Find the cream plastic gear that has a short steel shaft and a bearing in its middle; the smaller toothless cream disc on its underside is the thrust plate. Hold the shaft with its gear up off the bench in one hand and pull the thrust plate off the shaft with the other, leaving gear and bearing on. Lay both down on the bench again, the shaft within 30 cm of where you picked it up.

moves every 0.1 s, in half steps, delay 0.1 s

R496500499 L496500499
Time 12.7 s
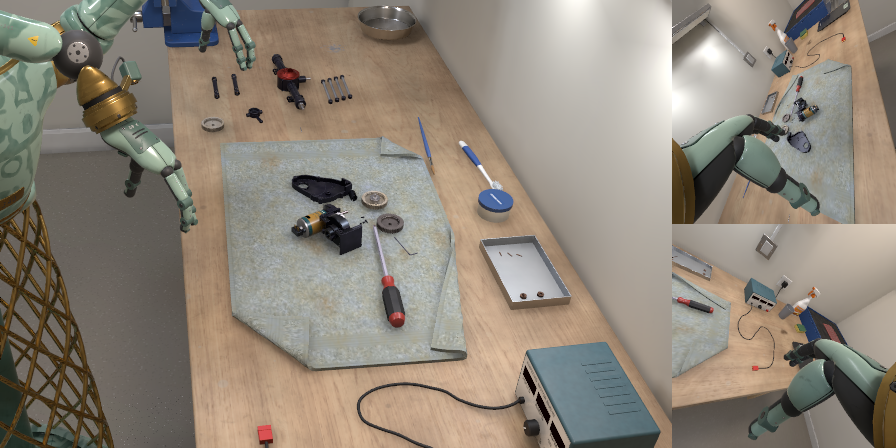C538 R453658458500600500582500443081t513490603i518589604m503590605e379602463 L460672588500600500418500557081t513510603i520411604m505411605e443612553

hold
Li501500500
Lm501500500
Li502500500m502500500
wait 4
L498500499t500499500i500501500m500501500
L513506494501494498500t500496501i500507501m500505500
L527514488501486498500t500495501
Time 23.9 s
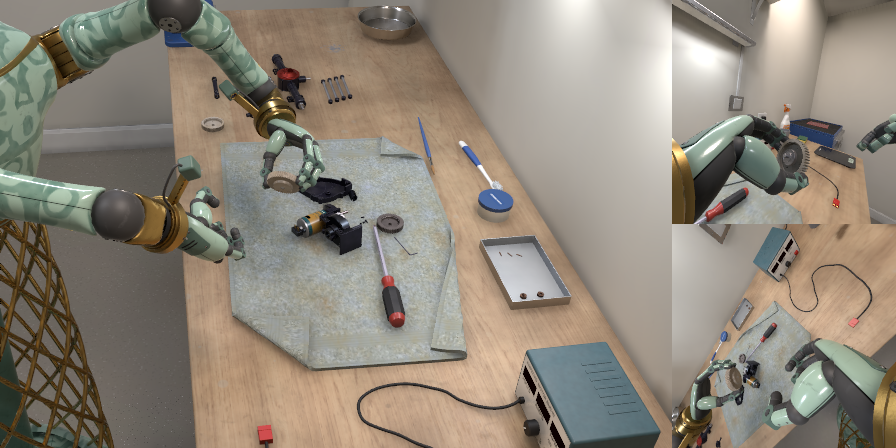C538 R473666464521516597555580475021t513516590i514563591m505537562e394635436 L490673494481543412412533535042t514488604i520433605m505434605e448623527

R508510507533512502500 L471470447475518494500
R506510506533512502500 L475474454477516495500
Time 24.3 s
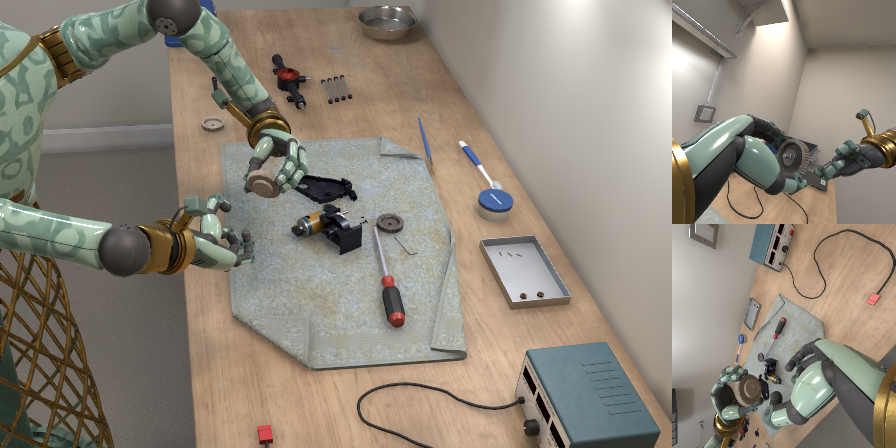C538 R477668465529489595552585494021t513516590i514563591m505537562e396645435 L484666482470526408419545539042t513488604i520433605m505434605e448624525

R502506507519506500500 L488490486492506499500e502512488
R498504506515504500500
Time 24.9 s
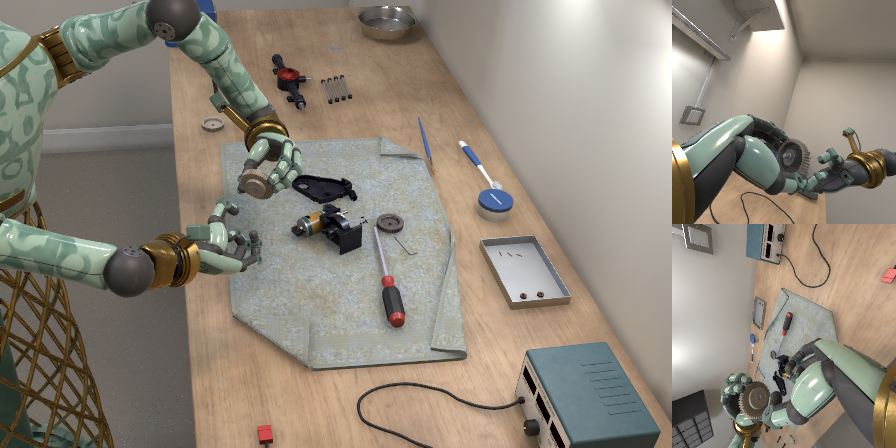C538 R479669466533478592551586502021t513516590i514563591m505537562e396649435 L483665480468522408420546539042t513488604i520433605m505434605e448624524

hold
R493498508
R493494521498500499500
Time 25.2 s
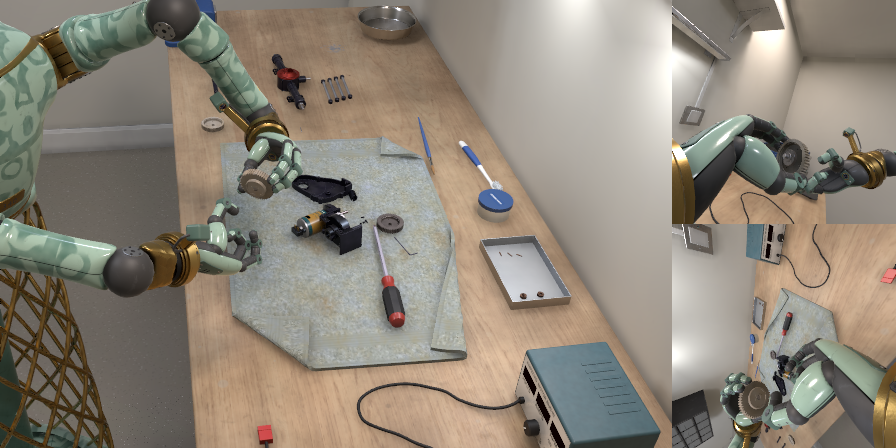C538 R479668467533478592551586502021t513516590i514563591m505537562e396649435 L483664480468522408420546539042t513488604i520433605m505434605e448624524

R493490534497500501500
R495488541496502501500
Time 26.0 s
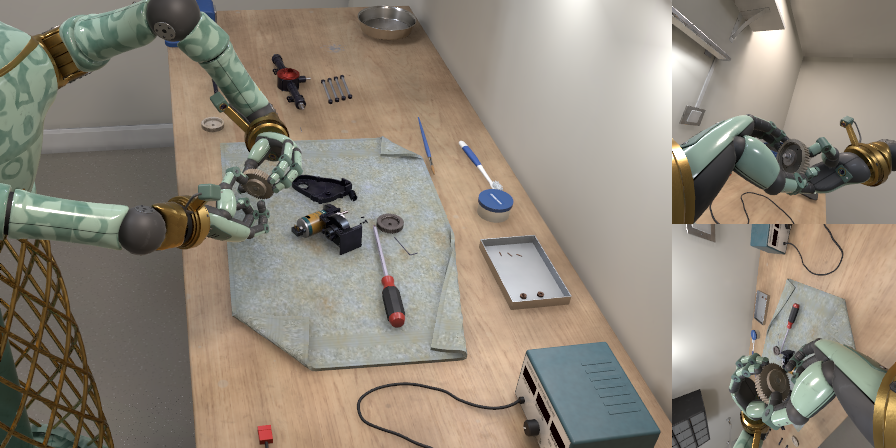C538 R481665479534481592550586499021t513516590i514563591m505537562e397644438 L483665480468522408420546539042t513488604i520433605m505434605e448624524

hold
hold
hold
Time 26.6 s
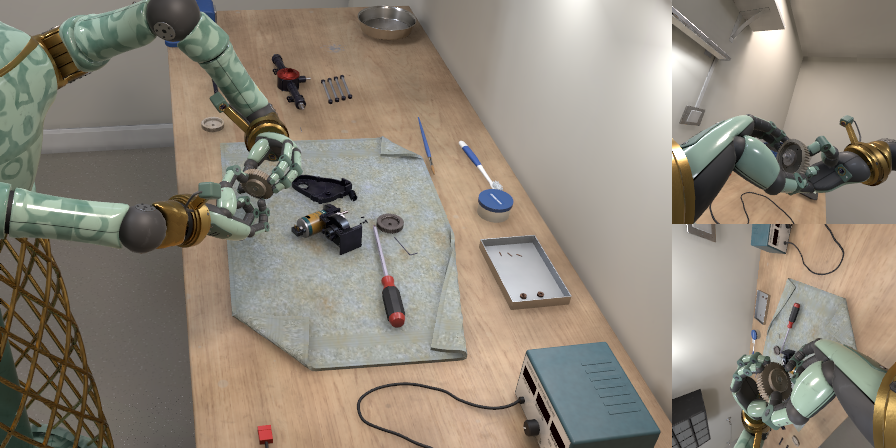C538 R481665479534481592550586499021t513516590i514563591m505537562e398643438 L483665480468522408420546539042t513488604i520433605m505434605e448624524

hold
hold
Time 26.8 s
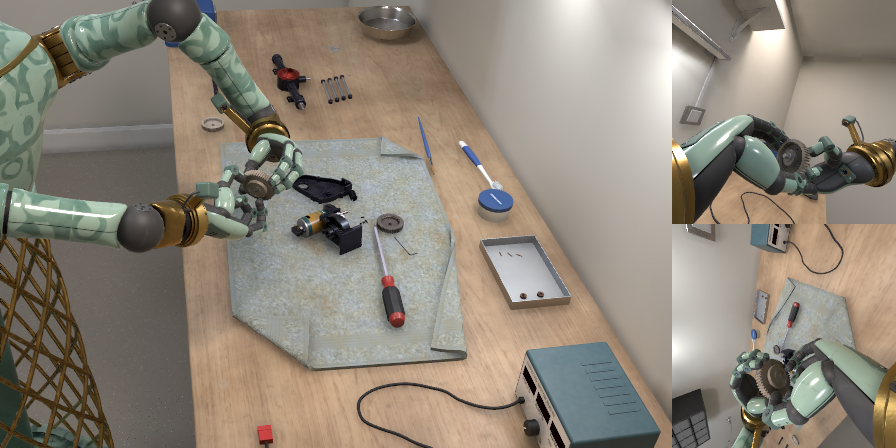C538 R480665479534481592550586499021t513516590i514563591m505537562e397643437 L483665480468522408420546539042t513488604i520433605m505434605e448625524

hold
R494500498
R497500497
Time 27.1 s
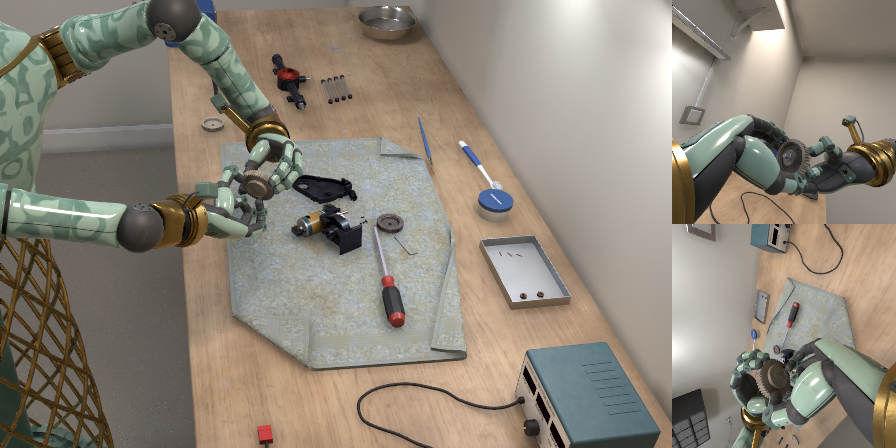C538 R480665479534481592550586499021t513516590i514563591m505537562e397643437 L483665480468522408420546539042t513488604i520433605m505434605e448625524

R501500498
R501500498
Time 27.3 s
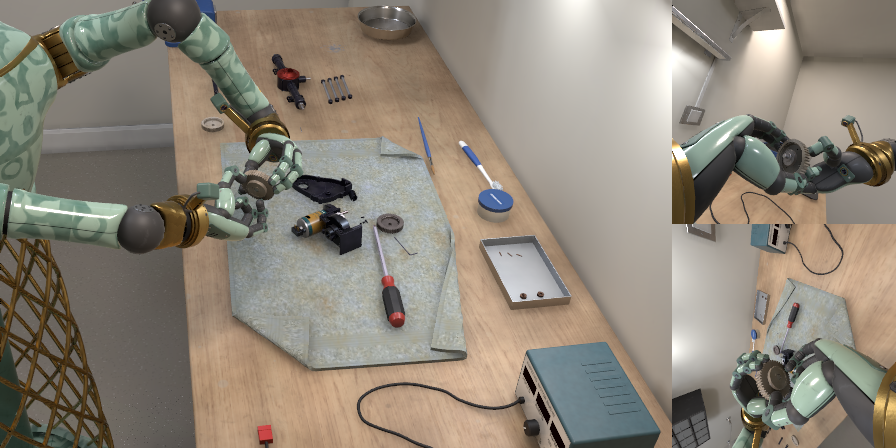C538 R481665479534481592550586499021t513516590i514563591m505537562e398644438 L483665480468522408420546539042t513488604i520433605m505434605e448625524

R499500502
R496500505
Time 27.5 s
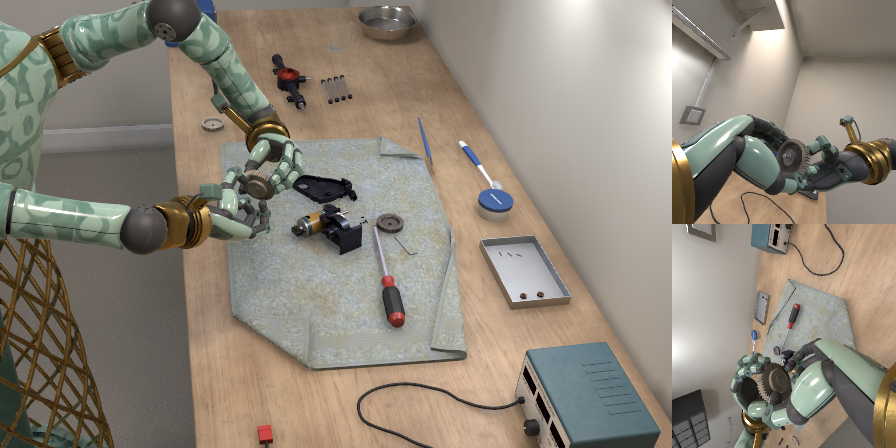C538 R482665479534481592550586499021t513516590i514563591m505537562e398644438 L483665480468522408420546539042t513488604i520433605m505434605e448625524

R494498504
hold
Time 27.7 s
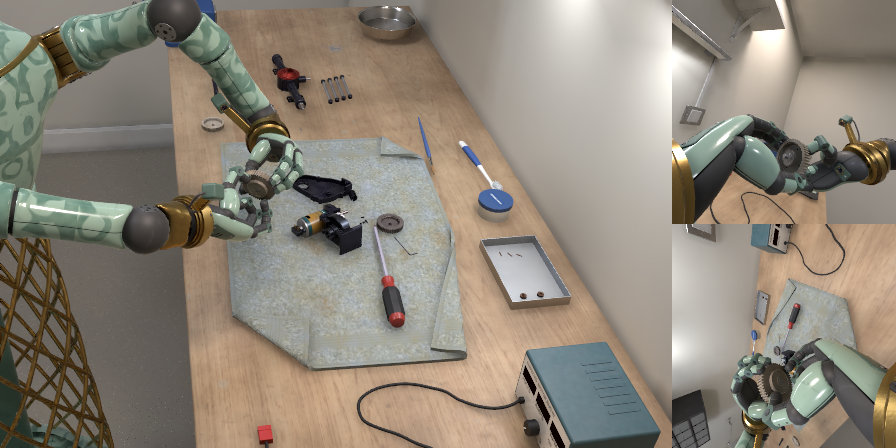C538 R482665479534481592550586499021t513516590i514562591m505537562e398644439 L483665480468522408420546539042t513488604i520433605m505434605e448625524

Ri500500501
hold
Rt500499501 L496500499
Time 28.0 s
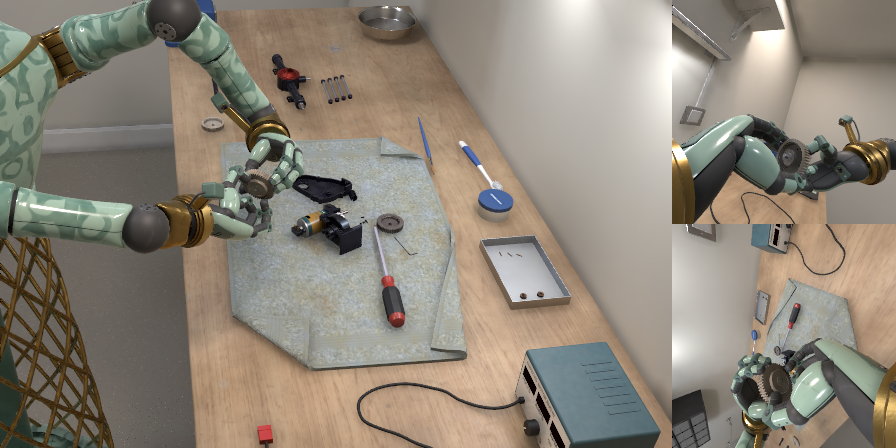C538 R482665479534481592550586499021t513516590i514562591m505537562e398644439 L483665480468522408420546539042t513488604i520433605m505434605e448625524

hold
Rt501504500i501496500 Lt500475495i499512499m500512497
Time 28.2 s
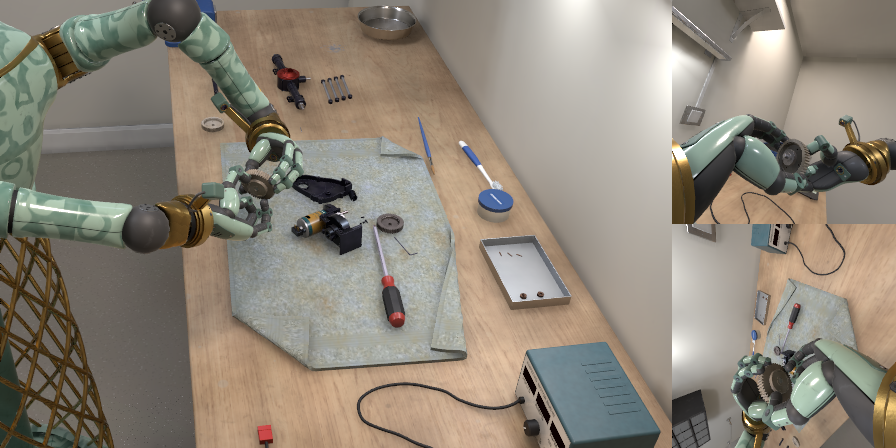C538 R482665479534481592550586499021t513516590i514563592m505537562e398644439 L483665480468522408420546539042t513488604i520433605m505434605e449625524

Rt501505500i501495500 Lt502463488i498519497m500518494
R492498504 Lt503459485i498521496m500520493
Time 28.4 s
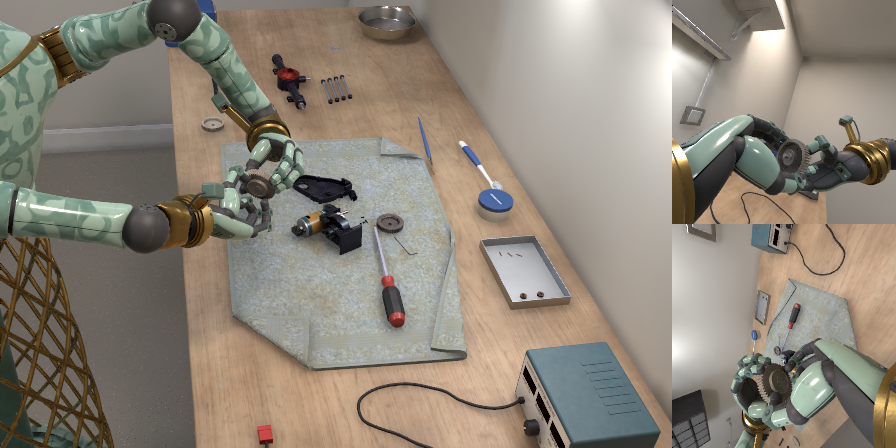C538 R482665479534481592550586499019t514517590i514561592m505537562e398644439 L483665480468522408420546539041t512488604i520433605m505434605e449625524

Ri499500500 Lt504458483i498523494m499522492
Rt500502500i499502500
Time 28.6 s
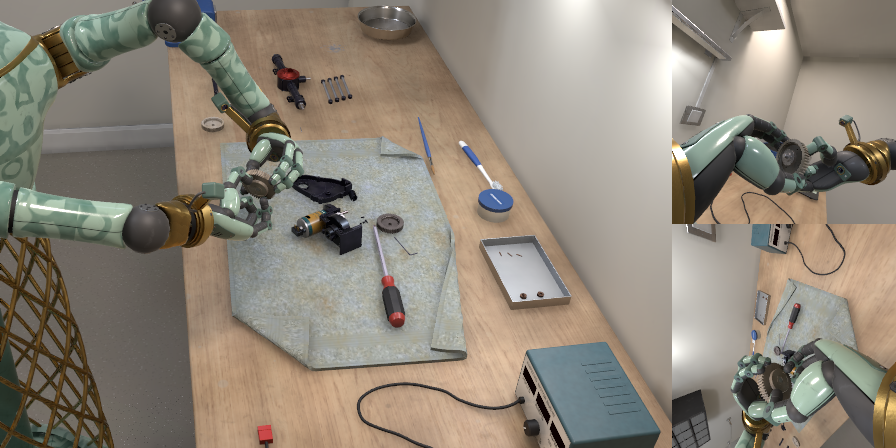C538 R482665479534481592550586499015t514520590i514559591m505537562e398644439 L483665480468522408420546539041t511487604i520433606m506434605e449625524

hold
Rt501502500
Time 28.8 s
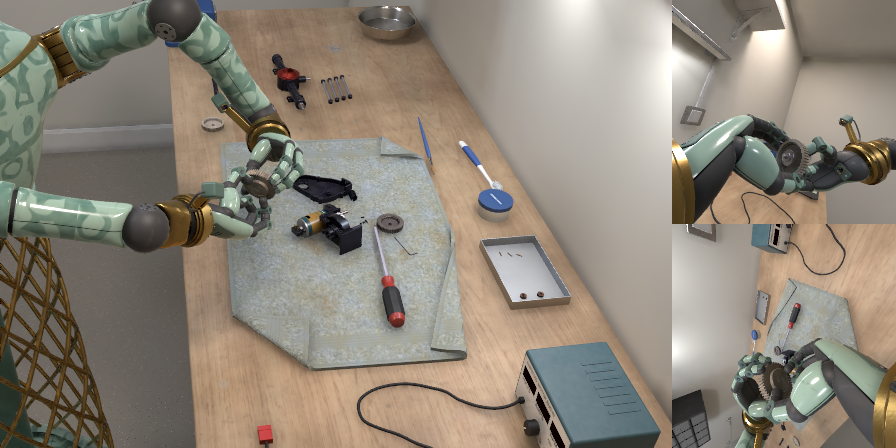C538 R482665479534481592550586499014t514521590i514560591m505537562e398644439 L483665480468522408420546539040t510487604i521434605m505434605e449625524

Rt501503500
Rt500500501 Lt508459483
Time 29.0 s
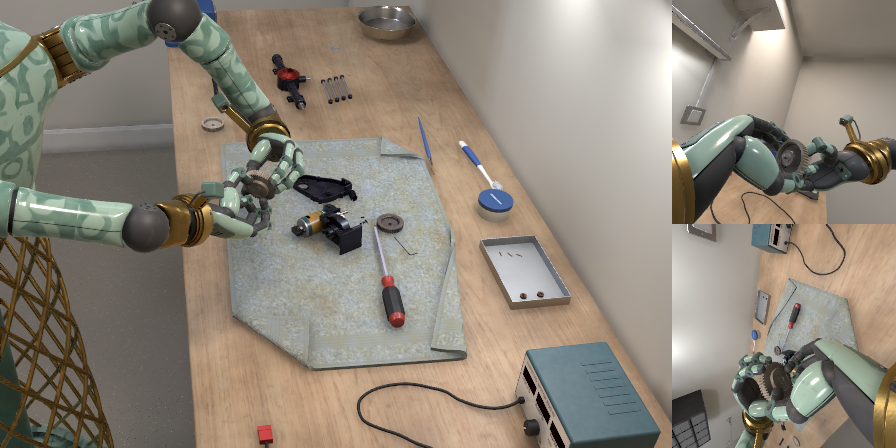C538 R482665479534481592550586499014t514522590i514560591m505537562e398644439 L483665480468522408420546539040t510487604i521434605m505434605e449625524

Rt500507497i501491497m500500499
Rt501515494i503483493m500500497
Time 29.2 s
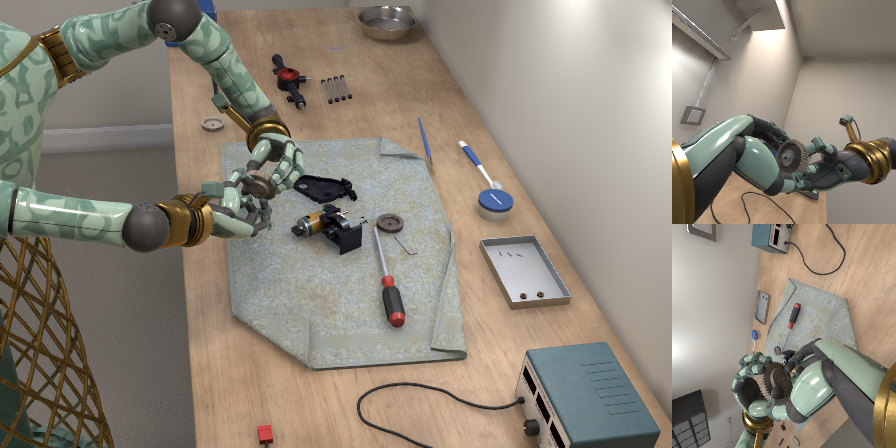C538 R482665479534481592550586499013t514522590i514560591m505537562e398644439 L483665480468522408420546539040t510487604i521434605m505434605e449625524

Rt502520490i504480490
Rt503521490m500500497
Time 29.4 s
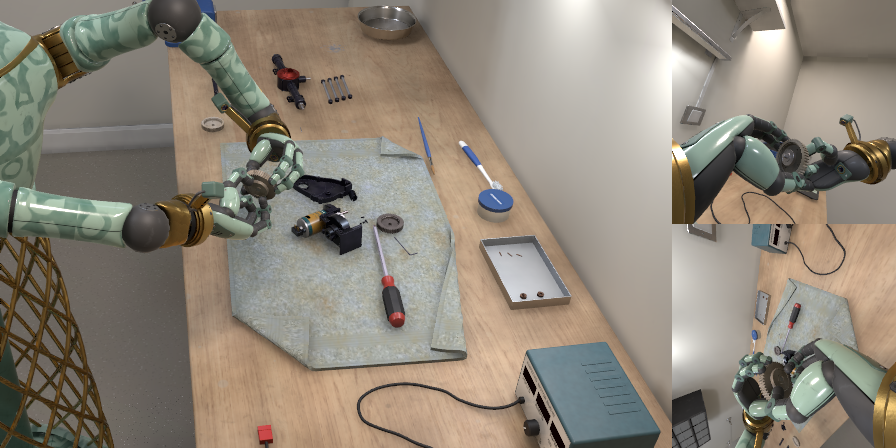C538 R482665479534481592550586499012t514523590i514558590m505537561e398644439 L483665480468522408420546539040t512487604i521434605m505435605e449625524

Rt503522488i504480489m500500497
Rt503523488
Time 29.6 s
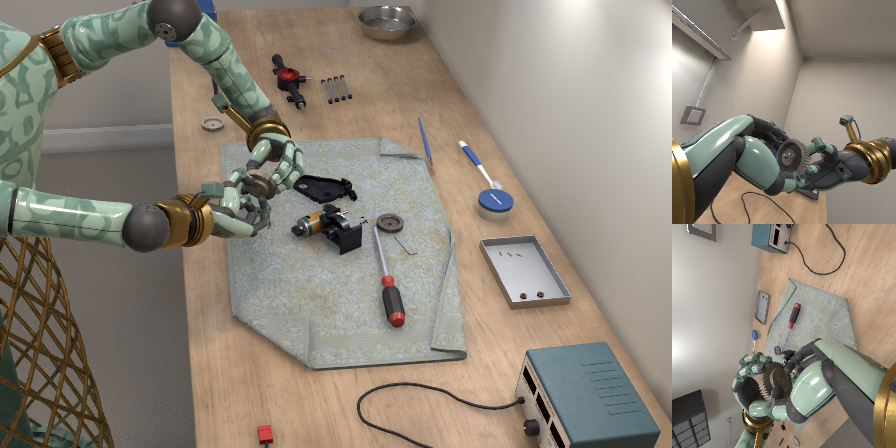C538 R482665479534481592550586499012t515523591i514558591m505537559e398644438 L483665480468522408420546539040t512487604i521433605m505435605e449625524

Rm500500497
hold
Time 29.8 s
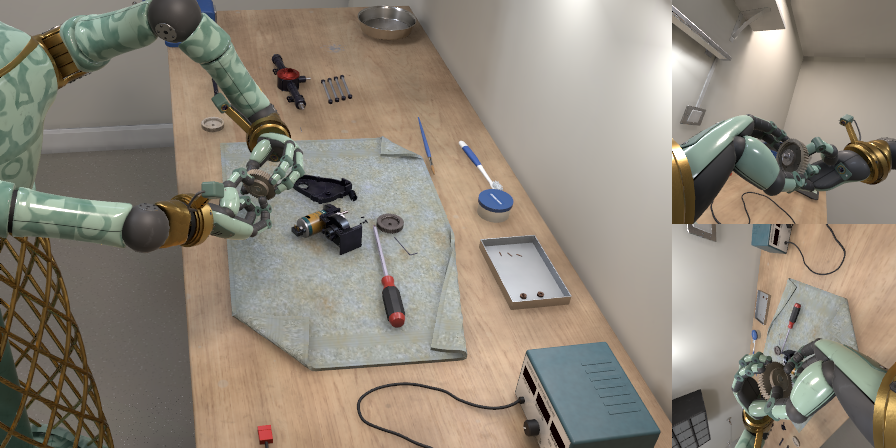C538 R482665479534481592550586499012t515523591i515558591m505537557e398644438 L483665480468522408420546539040t512487604i521433605m505435605e449625524

hold
Rm500500498
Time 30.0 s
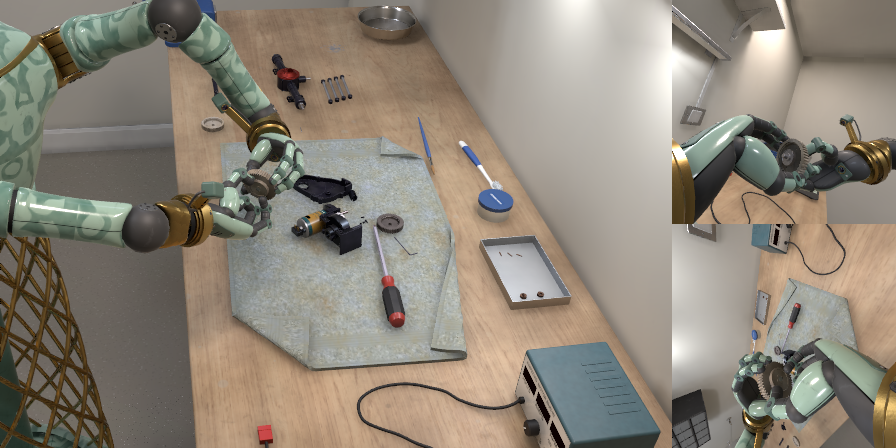C538 R482665479534481592550586499012t515523591i515558591m505537555e398644438 L483665480468522408420546539040t512487604i521433605m505435605e449625524

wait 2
Rt502523486m500501498
hold
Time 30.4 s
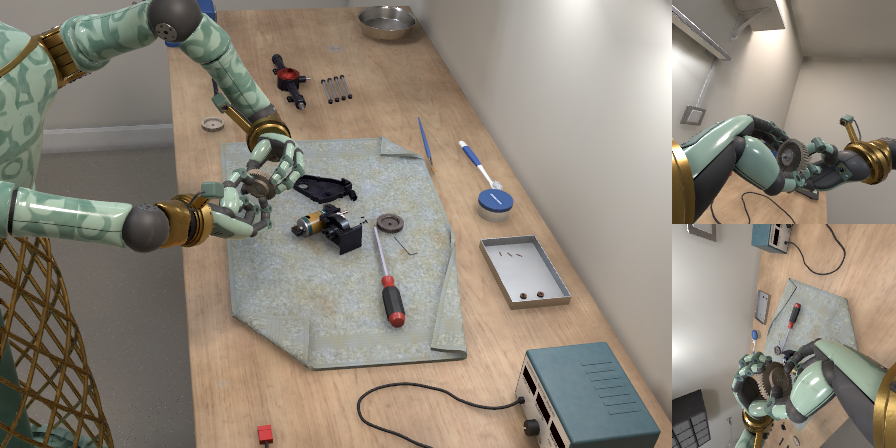C538 R482665479534481592550586499012t515523591i515558591m505537554e398644438 L483665480468522408420546539040t512487604i521433605m505435605e449625524

hold
hold
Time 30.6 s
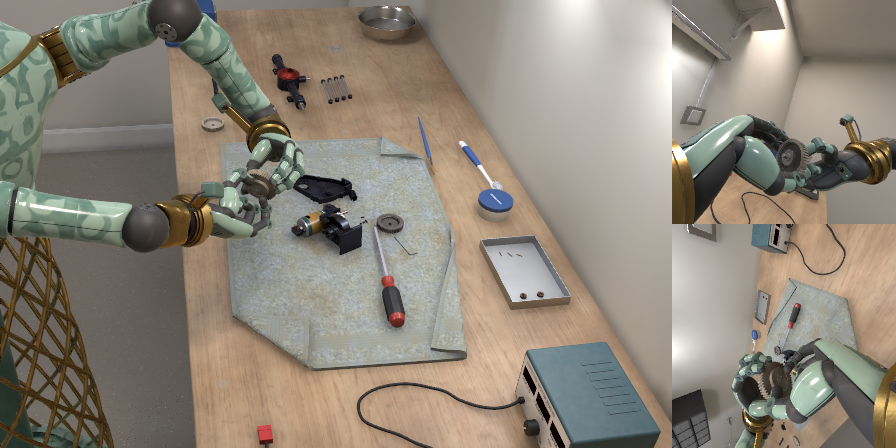C538 R482665479534481592550586499012t515523591i515558591m505538553e398644438 L483665480468522408420546539040t512487604i521433605m505435605e449625524

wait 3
Lt507459483i497523494
hold
hold
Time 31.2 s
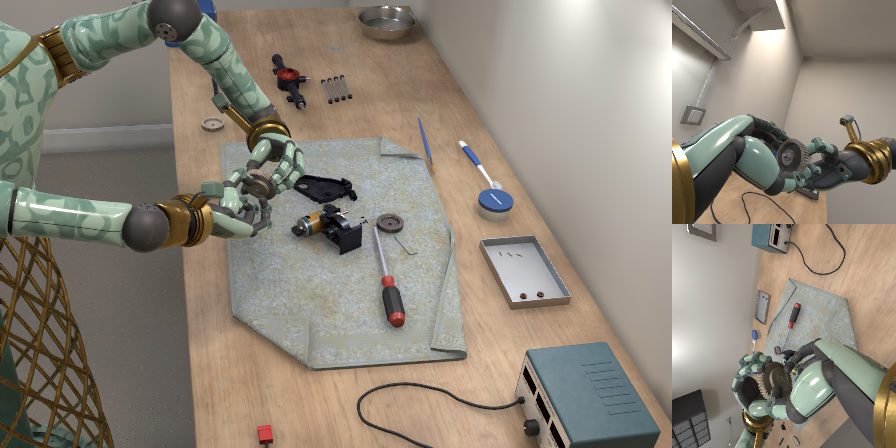C538 R482665479534481592550586499012t515523591i515558591m505538553e398644438 L483665480468522408420546539040t512487604i520433605m504435605e449625524

hold
hold
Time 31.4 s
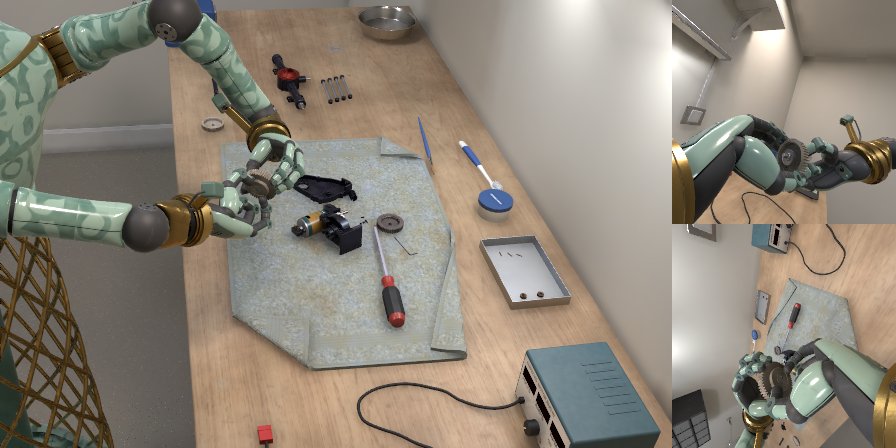C538 R482665479534481592550586499012t515523591i515558591m505538553e398644438 L483665480468522408420546539040t513487604i520433605m504435605e449625524

hold
hold
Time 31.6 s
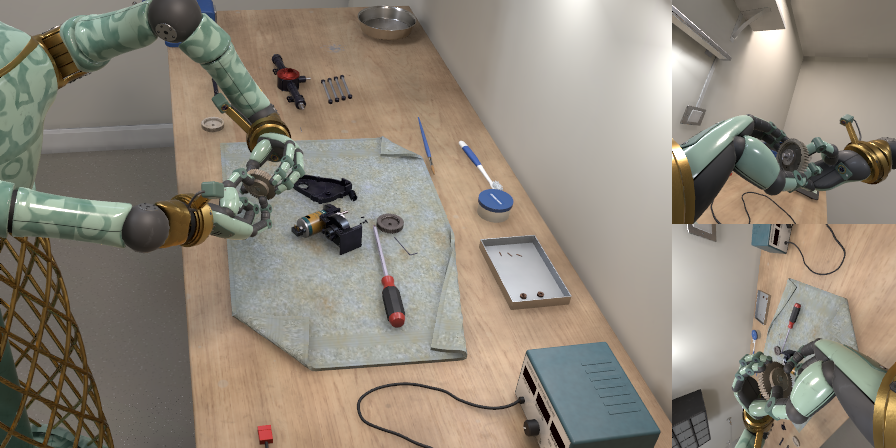C538 R482665479534481592550586499012t515523591i515558591m505538553e398644438 L483665480468522408420546539040t514487604i520433605m504435605e449625524

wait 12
Lt504459483
hold
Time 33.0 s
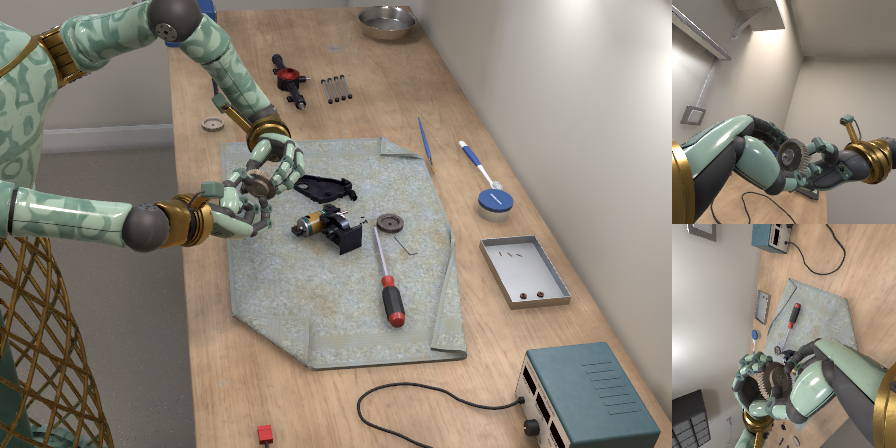C538 R482665479534481592551586499012t515523591i515558591m505538553e398644438 L483665480468522408420546539040t514487604i520433605m504435605e449625524

hold
hold
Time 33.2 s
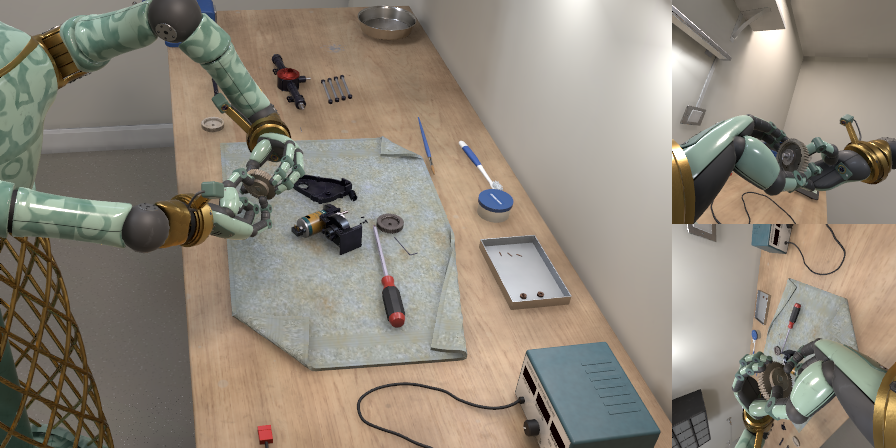C538 R482665479534481592551586499012t515523591i515558591m505538553e398644438 L483665480468522408420546539040t513487604i520433605m504435605e449625524

hold
Rt503526482i504476486
Rt504527482
Rt504527481i505475485
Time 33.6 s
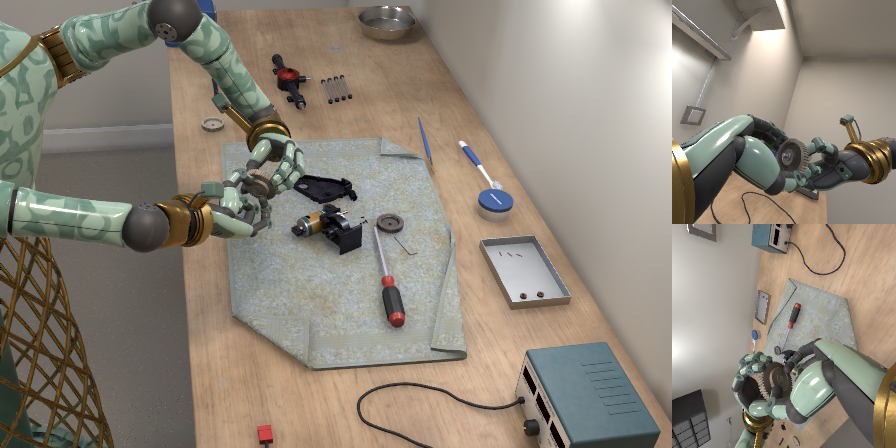C538 R482665479534481592551586499012t515523591i515558591m505538553e398644438 L483665480468522408420546539040t513487604i520433605m504435605e449625524

hold
hold
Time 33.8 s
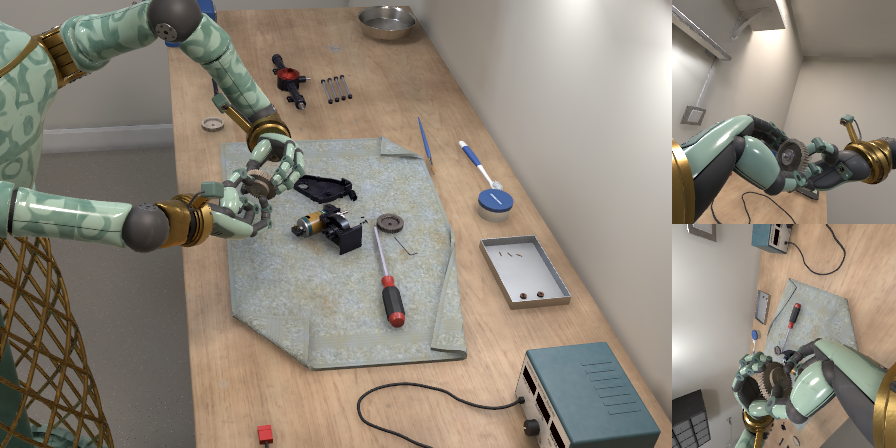C538 R482665479534481592551586499012t515524591i515558591m505538553e398644438 L483665480468522408420546539040t513487604i520433605m504435605e449625524

hold
L492498498
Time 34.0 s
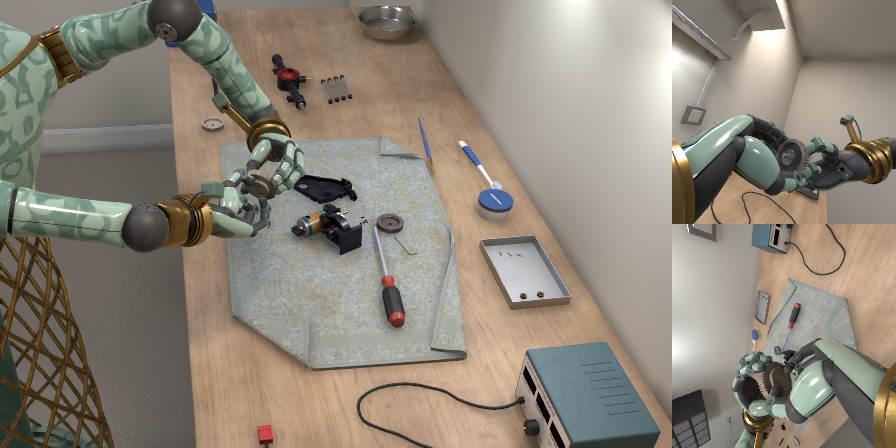C538 R482665479534481592551586499012t516524591i514558591m505538553e398644438 L483665480468522408420546539040t513487604i520433605m504435605e449625524

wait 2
R494502498 L494498500
R491502495
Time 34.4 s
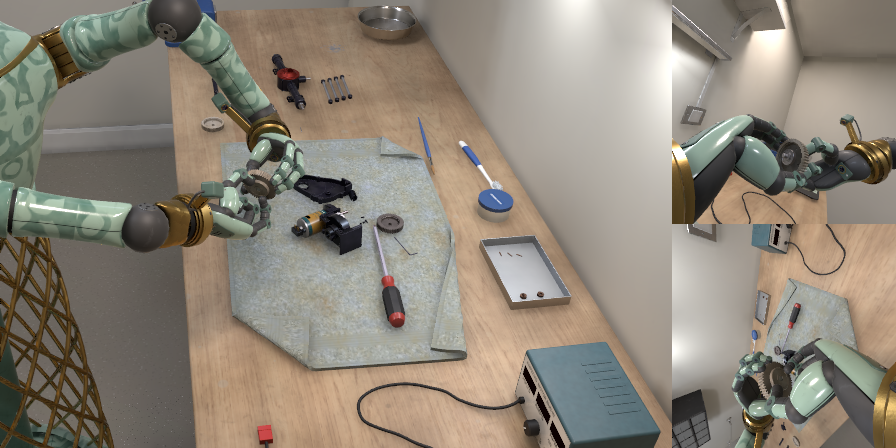C538 R482665479534481592551586499012t516524591i514558592m505538553e398644438 L483665480468522408420546539040t513487604i520433605m504435605e449625524

R490504493 L495496503
R490504491 L496496505
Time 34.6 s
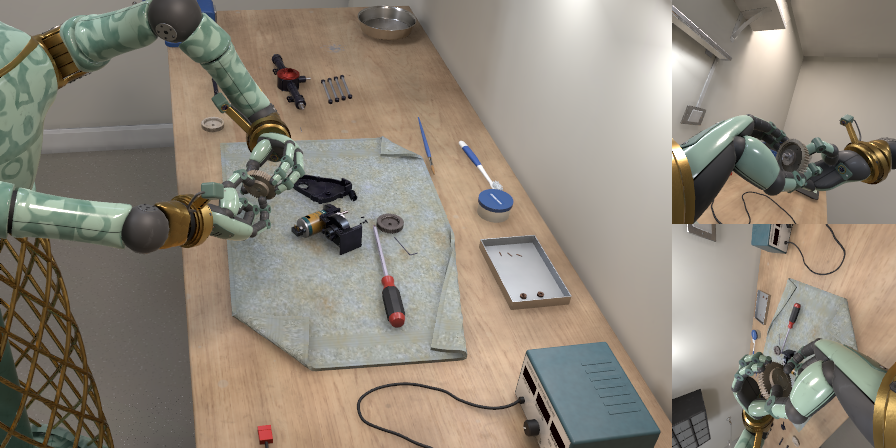C538 R481665479534481592551586499011t516524591i514558592m505538553e398644438 L483665480468522408420546539040t513487604i520433605m504435605e449625524

R491504489 L498496506
R492504487i506475482 L499496508
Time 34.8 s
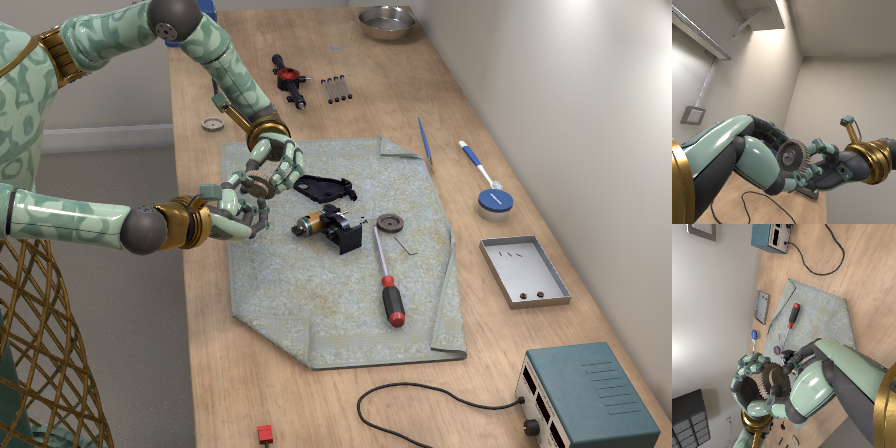C538 R481665479534481592551586499011t516524591i514558593m505538553e398644438 L483665481467523408420546539040t513487604i520433605m504435605e449625524

R492504487
R490504486 L499494510
